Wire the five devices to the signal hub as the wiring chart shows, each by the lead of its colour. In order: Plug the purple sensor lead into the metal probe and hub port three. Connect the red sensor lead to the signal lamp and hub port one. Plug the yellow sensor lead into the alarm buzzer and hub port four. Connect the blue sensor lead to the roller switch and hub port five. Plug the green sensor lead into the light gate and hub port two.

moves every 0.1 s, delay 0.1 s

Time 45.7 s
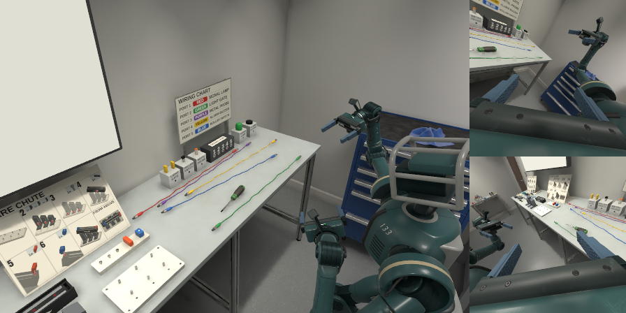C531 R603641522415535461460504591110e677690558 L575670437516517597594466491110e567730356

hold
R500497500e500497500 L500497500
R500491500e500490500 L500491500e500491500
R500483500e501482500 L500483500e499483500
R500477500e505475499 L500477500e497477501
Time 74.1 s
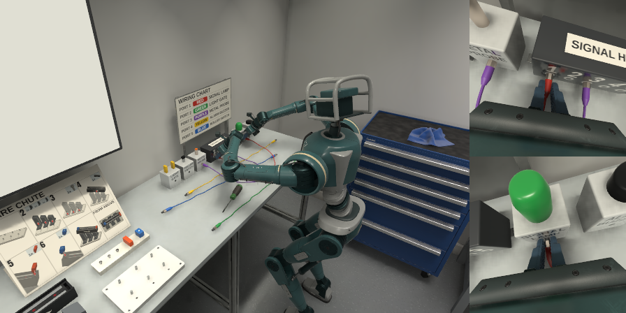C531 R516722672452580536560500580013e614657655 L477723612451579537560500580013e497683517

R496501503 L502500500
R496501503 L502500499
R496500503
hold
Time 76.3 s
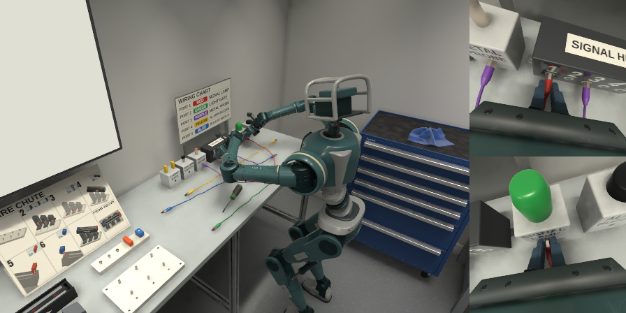C531 R516722672451580536560500580013e614658655 L477723612450578538560500580013e497684516

R484501513
hold
R487501511
R490501508
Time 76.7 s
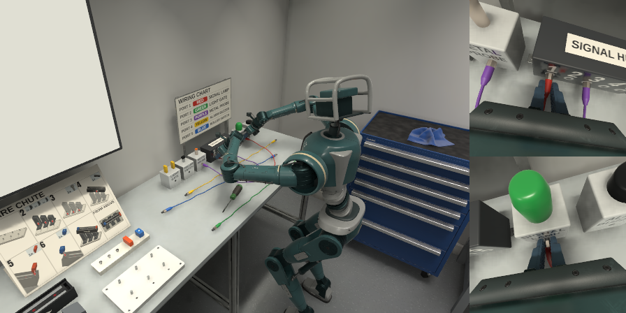C531 R516722672452580536560500580013e614658655 L477723612450578538560500580013e497684516

R493501506e500499500
R495501503e501498500
R496501503e500500500
hold
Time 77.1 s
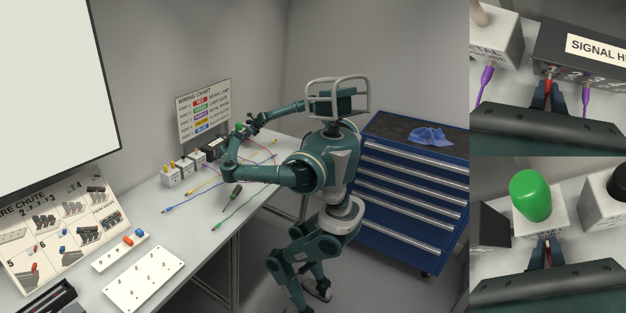C531 R516722672450579537560500580013e615657655 L477723612450578538560500580013e497683516

hold
hold
R493501505
R491501507
R488501509
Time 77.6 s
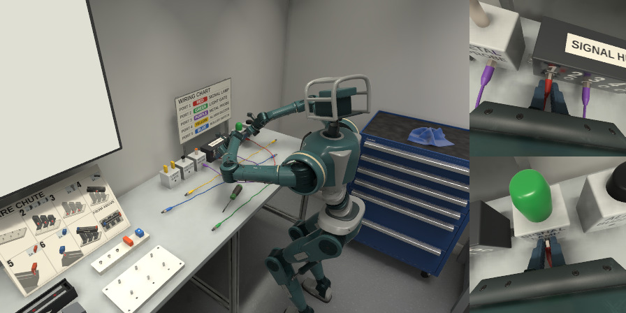C531 R516722672451579537560500580013e615657655 L477723612450578538560500580013e497683516

R485501512501500502500
R484501513
hold
R487501511
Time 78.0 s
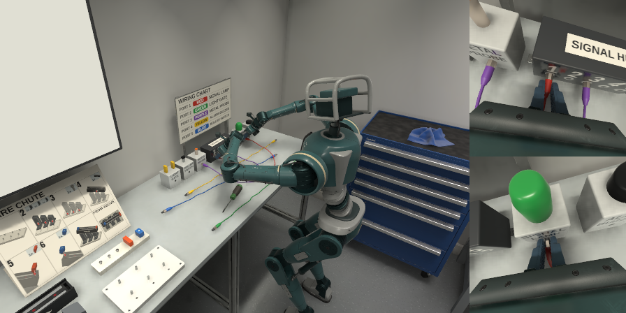C531 R516722672452580536560500580013e614657654 L477723612450578538560500580013e497684516

R490501508
R493501506
R495501504
R496501503
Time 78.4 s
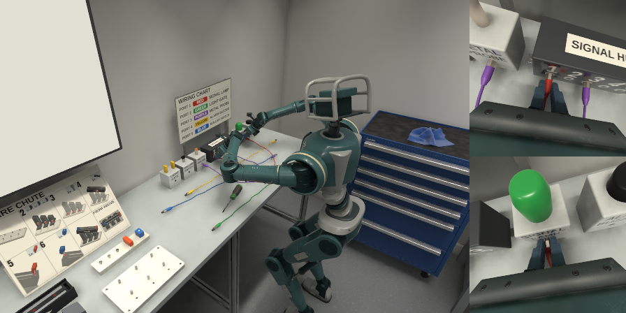C531 R516722672451579537560500580013e615657655 L477723612450578538560500580013e497683516

hold
hold
R499500500
R503501498
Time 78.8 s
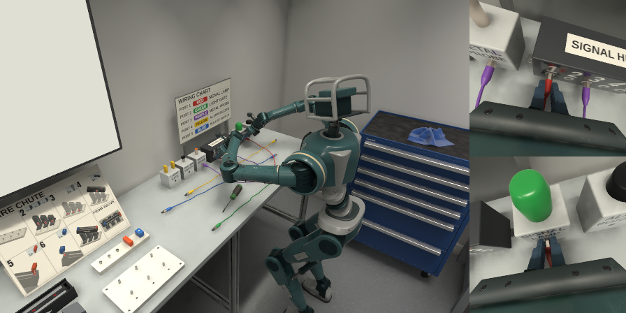C531 R516722672450578537560500580013e615657655 L477723612450578538560500580013e497683516

R508504494
R512508490
R511513492 L498501502
R508515494e503502501
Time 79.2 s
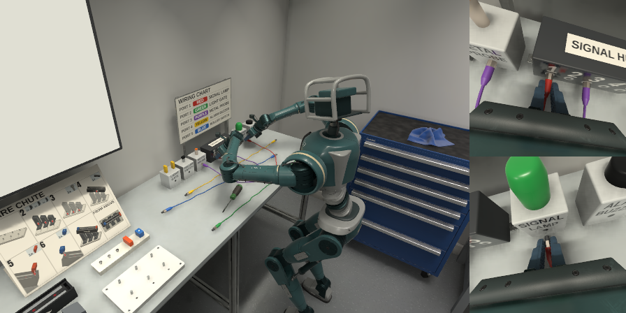C531 R520725669449578537560500580013e619659656 L477723612450578538560500580013e497683516

R505513497
R501509499500500500510
R500506501500500500508
hold
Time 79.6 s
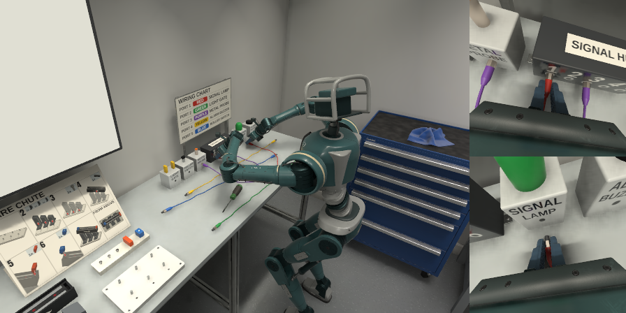C531 R521729668449578537560500580020e619659656 L477723612450578538560500580013e497683516

hold
R501501501
R502500500
R503498498
R504497497
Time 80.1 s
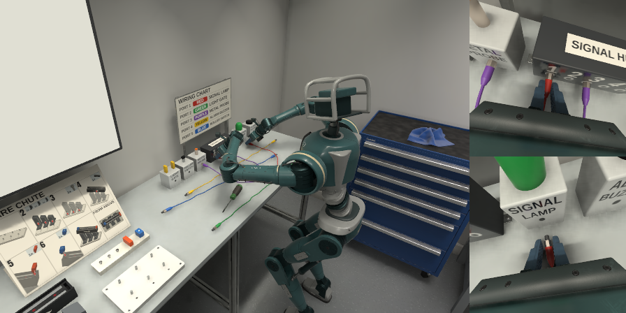C531 R522729668450578537560500580021e620659657 L477723612450578538560500580013e497683516

R505498496
R506500496
R505500496
hold
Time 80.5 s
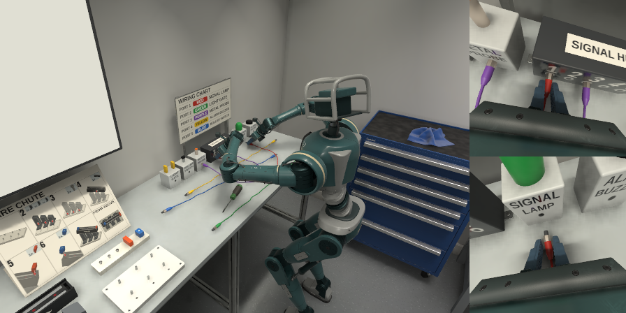C531 R524728666449578538560500580021e622659657 L477723612450578538560500580013e497683516

hold
hold
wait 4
R500504500
R500507500499500500479
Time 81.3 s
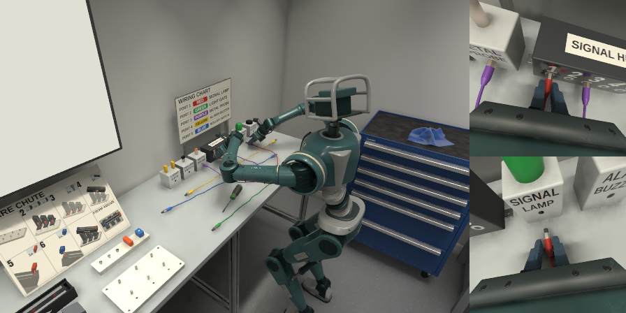C531 R525728666449578537560500580021e622659657 L477723612450578538560500580013e497683516

R500505500
hold
R500503500500500499500
hold
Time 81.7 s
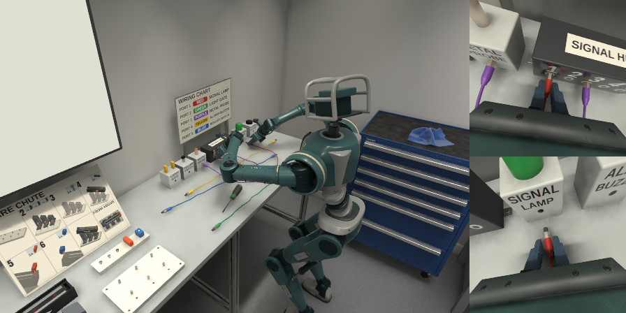C531 R525729666450578538560500580014e622660657 L477723612450578538560500580013e497683516

hold
hold
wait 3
R498499500
R497495501
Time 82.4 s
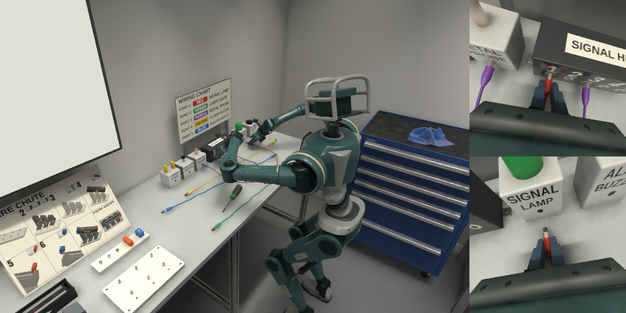C531 R525729665450578537560500580013e621659657 L477723612450578538560500580013e497683516

R497489503
R497486503
R497488503
R498491502
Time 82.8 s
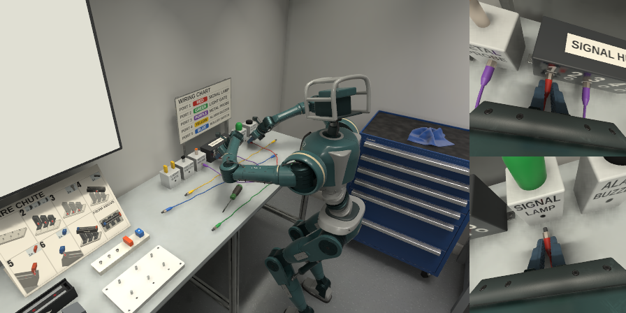C531 R523723666450578537560500580013e622657657 L477723612450578538560500580013e497683516

R499495501
hold
hold
hold
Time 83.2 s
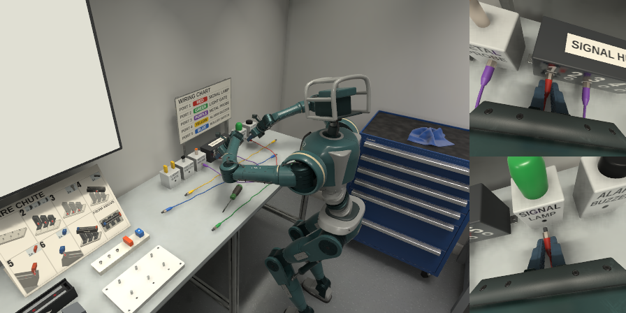C531 R523722667450578537560500580013e622657657 L477723612450578538560500580013e497683516

R497500503e497497499
R495500505e496498499
R493500506501500501500e495500499
R493501507e494502499
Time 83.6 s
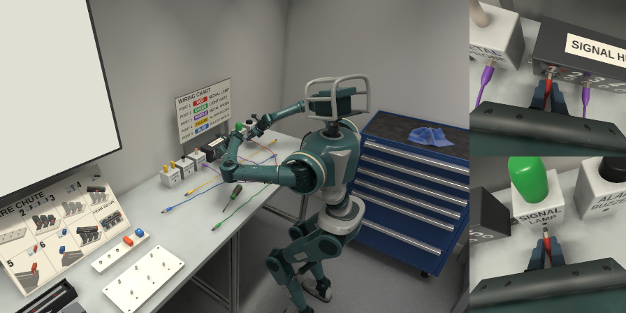C531 R521722669449578538560500580013e620656656 L477723612450578538560500580013e497683516

R492501506e495501499
R492501506e493499498
R491501507e492501498
R489501509e492501498
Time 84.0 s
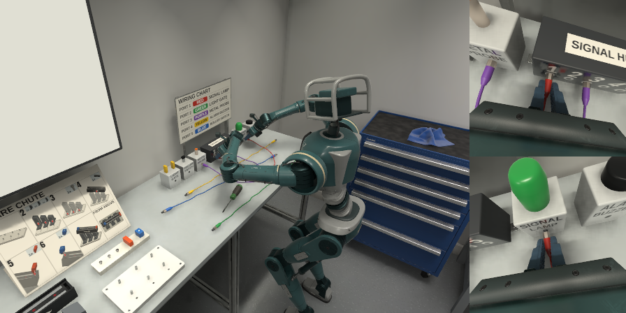C531 R519722670450578537560500580013e618656656 L477723612450578538560500580013e497684516

R489502509e491501498
R491501507e495502499
R493501506
R495501505
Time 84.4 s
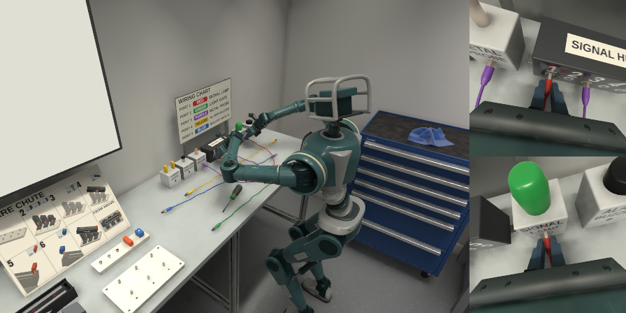C531 R518722671451579537560500580013e617656655 L477723612450578538560500580013e497683516

R498501502
R501501500
R501501499
hold
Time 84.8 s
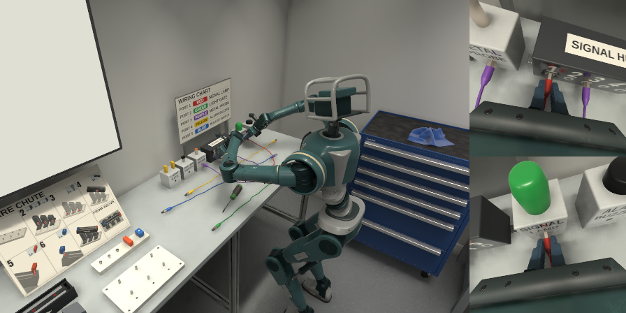C531 R518722671449577538560500580013e618657656 L477723612450578538560500580013e497683516

hold
R501501499499500500514 L498501502500500501514
hold
hold
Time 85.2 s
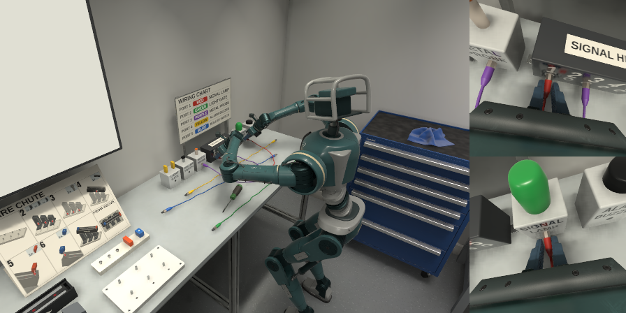C531 R519722671449578537560501580026e618657656 L477723613450578538560500580024e497683517

hold
R502496498 L501497497
R505490496 L505491495
R510483494500501500500 L508483491
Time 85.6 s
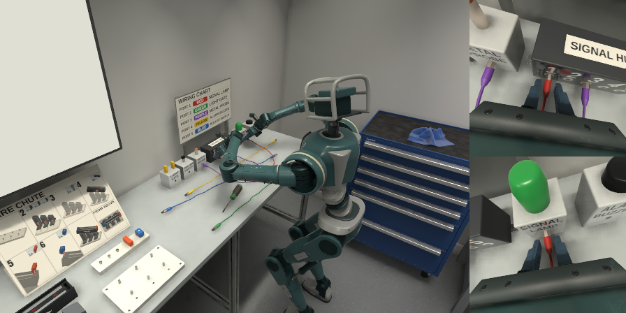C531 R520719669449578537560501580027e619656656 L479721611450578538560500580027e496683516

R515476493500503500500 L509477485500497499500
R517478493500507499500 L504477479500493499500
R518486496500512499500 L496484474500489500500
R518493499499516499500e502491498 L489493470500487500500
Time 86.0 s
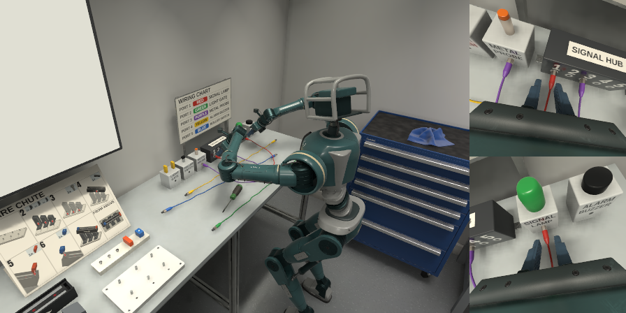C531 R528711667455578544570501571027e624652656 L479712601446578532550499587027e494679511

R518497501499518500500 L486496469500485499500
R518498501500518500500 L485497468499484499500
R519499501499518499500 L485499468499484499500
R518499500499518499500 L485500468500484500500
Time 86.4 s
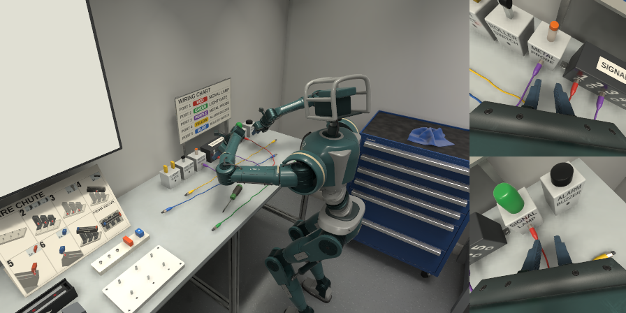C531 R535710667467579552586501552027e624650656 L473711589441579520531499595027e493679504

R518500500499517499500 L486500468500484500500
R518501500499517499500 L486501468499484499500
R518502500500518500500 L486501468499485499500
R519503500500518499500e495496498 L486502468499484499500
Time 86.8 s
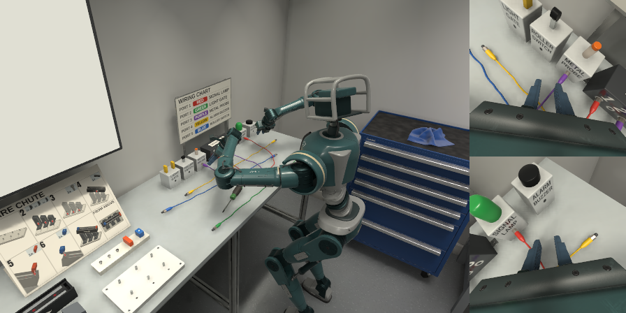C531 R543711667482579558596502527027e623649655 L466711575439579505507499600027e492679497

R519503500499518499500 L486502468500484499500
R518503500499518500500 L486503468500484500500e498492484
R518505499499518499500 L487503468499484500500e498487483
R519505499499518499500 L487503468499484499500
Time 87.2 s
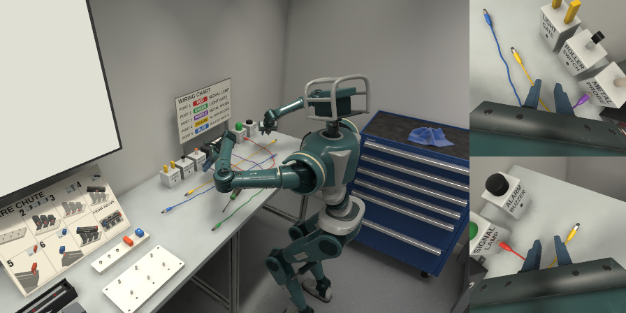C531 R552712667499580560600501499027e622649655 L460713560440579490483499598027e491676490

R519505498499518499500 L487505468500485499500
R518506498499518500500 L487506469500485500500e500494485
R517506499499517500500 L488505471500485500500e500490488
R515505499499514499500 L490504476500488499500
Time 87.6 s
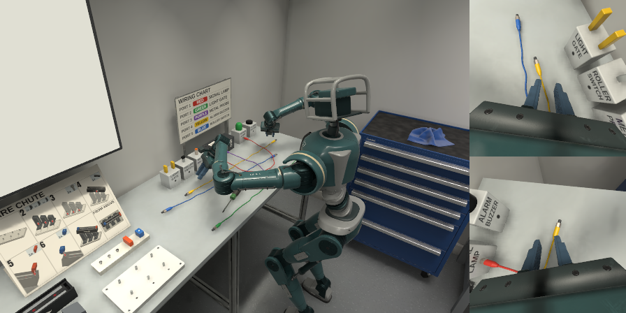C531 R561715666517581556595501470027e621650655 L454715545445580475458499591027e491674484

R510504499500509499500 L493504483499492499500
R505502499500505500500 L497502490500495500500
hold
hold
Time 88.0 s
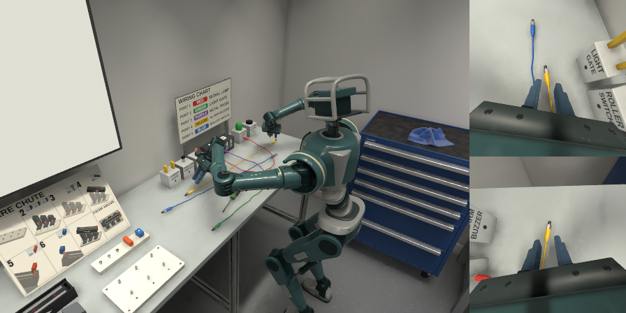C531 R563716666521581554593500464027e621651655 L453716541447580472452499588027e491674482

hold
R501508504 L495509499
R503516509 L490517496
R504521513 L487523494499501500500
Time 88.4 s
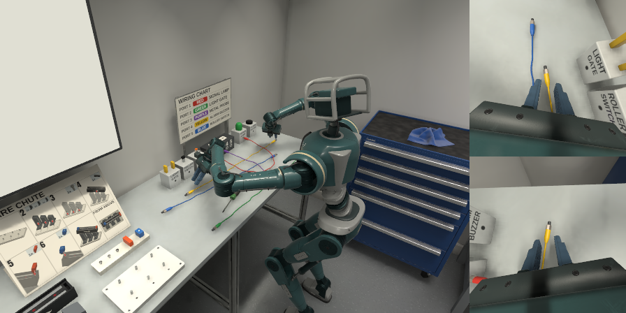C531 R563719668521581554593500464027e621652656 L450720541447580472452500588027e492676481

R504522515500501500500 L486525494
R503519513 L488521494
R502515508 L491516496
R502511504 L495511498501501500500
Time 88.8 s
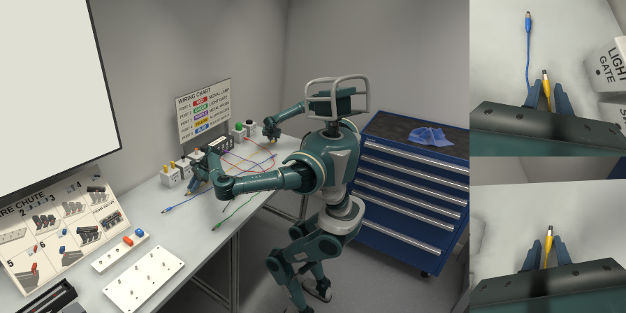C531 R565728673522581554593500463027e622657657 L445729538447580472453500588027e492679480

R501507502 L499508500
R500504501 L500504500
hold
hold
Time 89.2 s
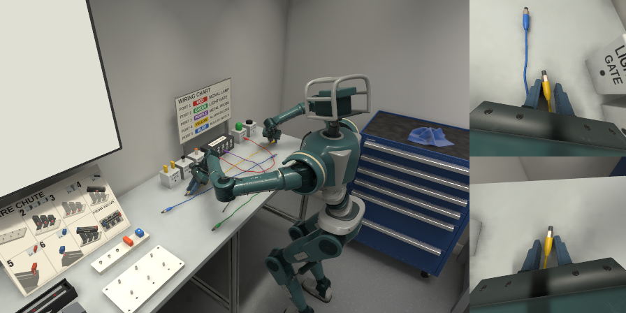C531 R565729674521581554593500463027e622657657 L445730538446580473454499589027e492680480

R501503501500500500473 L500502500500500500473
hold
R500503501
hold
hold
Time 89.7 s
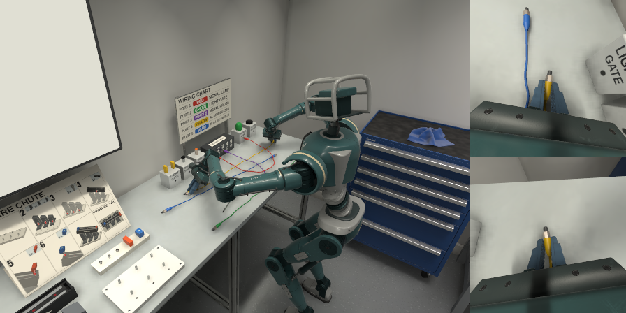C531 R565729674522581554593500463013e622657657 L445730538446580473454500589013e492680480

hold
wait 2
R499498500 L500496501
R500492500499498500500e503492499 L501488501500501499500
R504479498500496500500 L507475500500503500500
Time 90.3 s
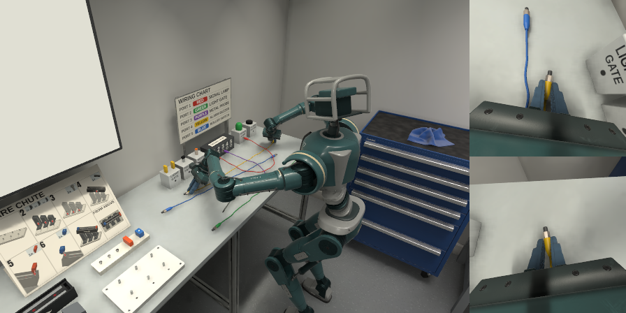C531 R565728674521581554593500463013e623656657 L445729538447580473454500589013e492679479

R508468494500493500500 L515466500500505500500
R512464491500490500500 L523462502500508500500
R514463490500488500500 L529462505499511500500
R514467490500487500500 L535467509499512500500
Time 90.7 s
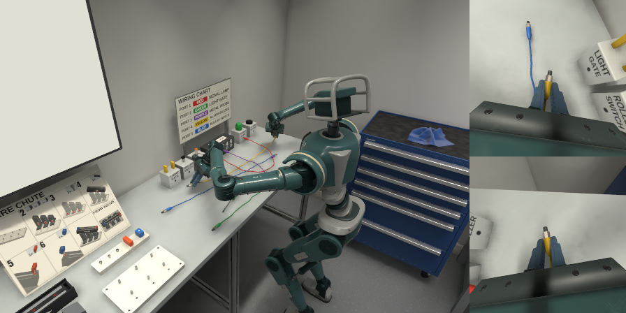C531 R570712670513581557597501478013e634650657 L455712539443580480466500594013e492674475

R513473490500486500500 L538472515500512500500
R510479493500486499500 L539479522500512500500
R507485495500486499500 L540485528500512499500
R503491498500486500500 L539491534500512499500e500453523
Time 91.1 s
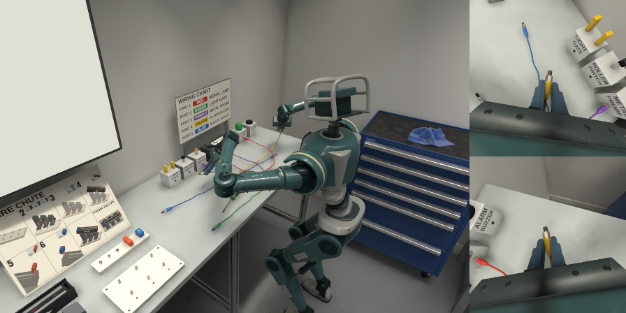C531 R574703667502581558600500497013e646649656 L470703547441580489482500598013e492670480

R499495501500487500500 L536495537500512500500e502446527
R496498504500487500500 L534497539500512500500e504465534
R493501505500486500500 L532503543500512499500e504482538
R491505507500486501500 L528505544500512499500e505492540
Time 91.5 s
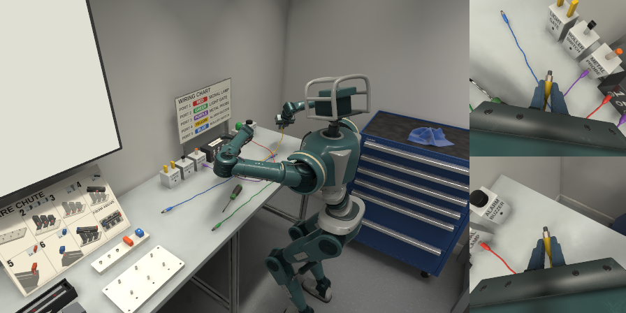C531 R573702668488581557598500520013e652651655 L487702566440580501502500600013e493654494

R489508508500486501500 L526507546501512500500e506499541
R487510509500486500500 L523511546501512500500
R485512511500486500500 L521513547500512500500
R483513512500486500500 L519514548500512500500
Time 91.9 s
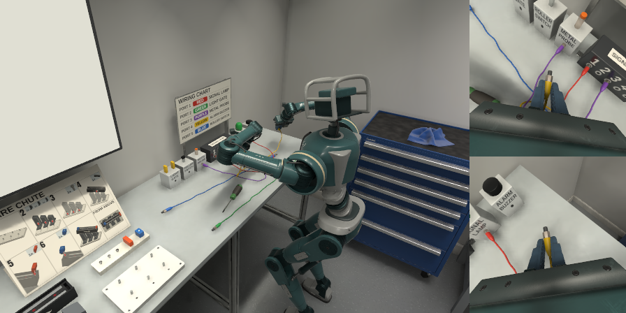C531 R568705672478581554592500538013e654654656 L497705583441580511518500598013e496655512

R482513513500486501500e499503501 L516514548501512500500
R480514514500486501500e496500501 L514515549501512500500
R479514515500486501500 L512515549501512500500
R478514516500486500500 L510515549501513500500
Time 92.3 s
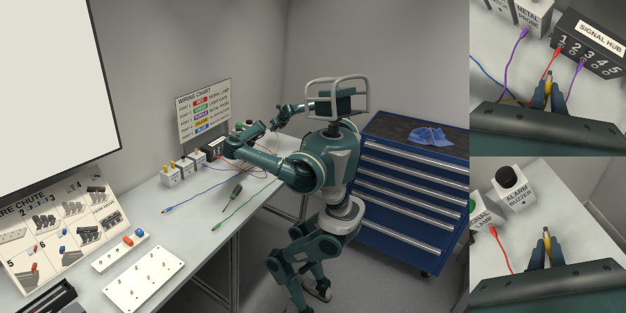C531 R560711678466581548582500557013e652655656 L504712605444580521536500593013e502659528

R476514516500486500500 L507515548501513500500
R476514516500487501500 L501515543501511500500
R477513516500489501500 L495514536501510500500
R479512514500491500500 L489514526501509500500
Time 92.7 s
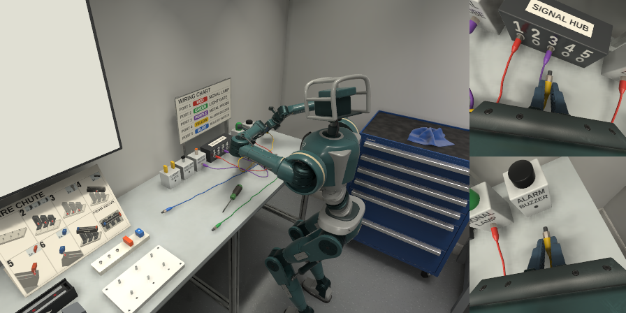C531 R549718685457581540569500573013e645657658 L506718625449580531552500586013e508665539

R482511511500492500500 L485512517501507500500
R487508508500494501500 L486509510500504500500
R492505506500497501500 L491505506500503500500
R496503503500499500500 L496502503
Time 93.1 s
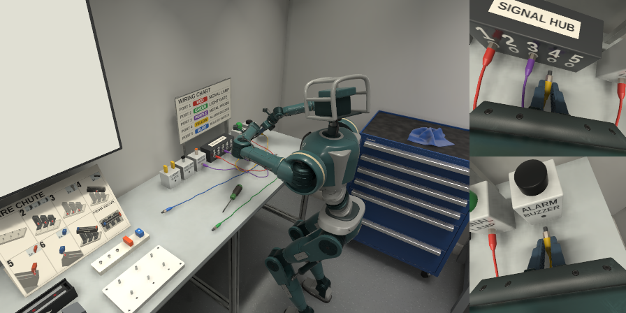C531 R542722690453581535560501580013e640658658 L501723633452580536560500580013e509668540

hold
hold
hold
hold
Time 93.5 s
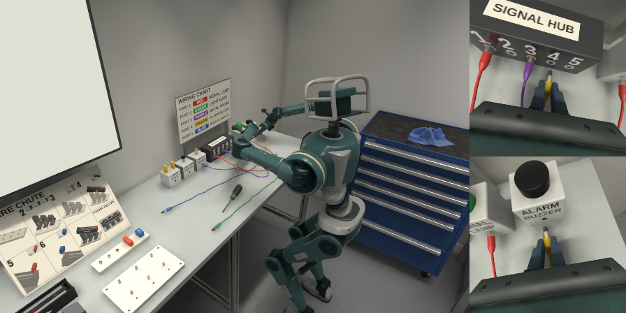C531 R542722690453581535560500580013e639659658 L500723633452580536560500580013e509668540

hold
R501499500
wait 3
R497500502 L497501502500500501500
R495499505501499501500e494497500 L494501503501500501500
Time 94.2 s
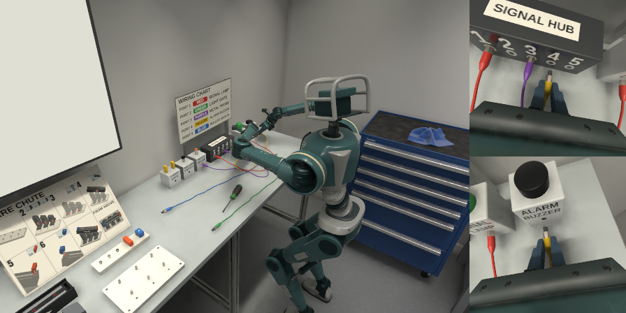C531 R542722690453581535560500580013e639659658 L500723633452580536560500580013e509668540

R493499506 L492501505
R493499507 L491500505501501501500
R492500506 L492500506
R492500506 L492500506500500500500
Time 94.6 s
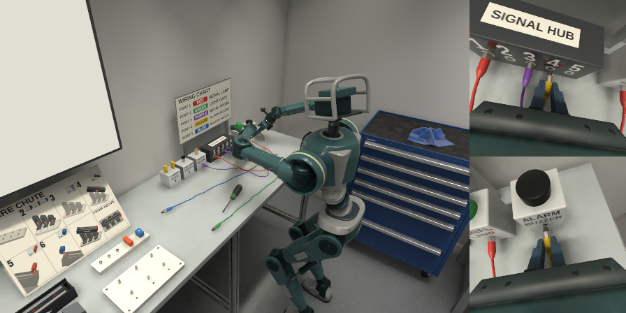C531 R538722693452580535559500580013e635658658 L496724635451579538561500579013e510669541

R491500506 L492500507
R489500508 L489501509
R489501508 L489501509
R489501508501500502500 L490501508
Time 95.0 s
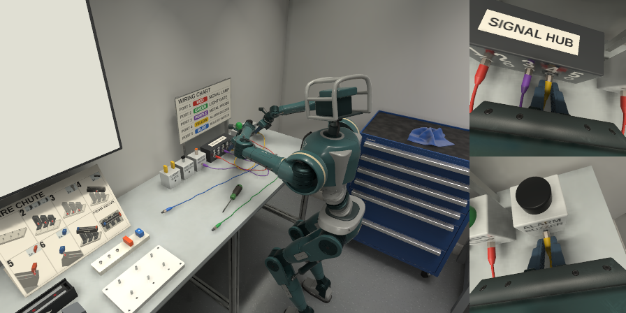C531 R536722695453581535560500580013e632658658 L494723637452580536560500580013e512669543

R493501505 L493501506
R495500503 L496501504
R498500501 L499501502
R501500498 L502501499
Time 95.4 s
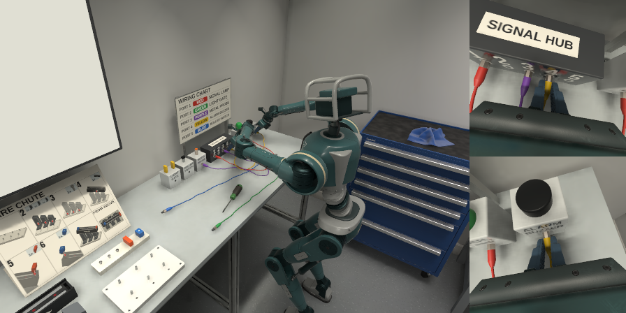C531 R536722695453581535560500580013e633658658 L494723637452579537560500580013e511669542

R501500498 L502501499
R501500498
hold
hold
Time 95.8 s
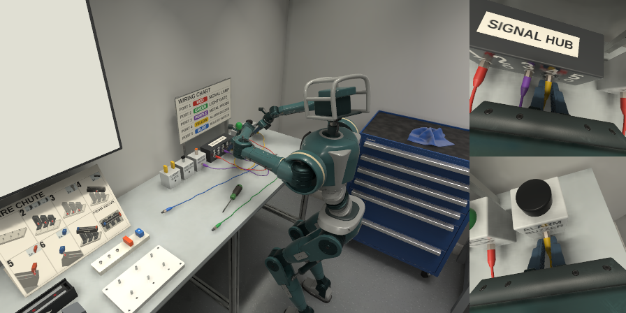C531 R536722695452580536560500580013e634658658 L494724637451579538561500579013e511669541

R501500498500500500514 L502500499500500500514
hold
hold
hold
